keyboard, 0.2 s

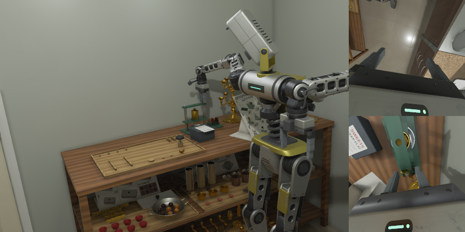R 147 572 2286, 0 100 0, -41 0 91, 43. L 379 475 1097, 0 100 0, 42 0 -91, 110. Base. Camera 774, -2 28 96, 100 9 0

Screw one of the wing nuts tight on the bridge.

R> x34
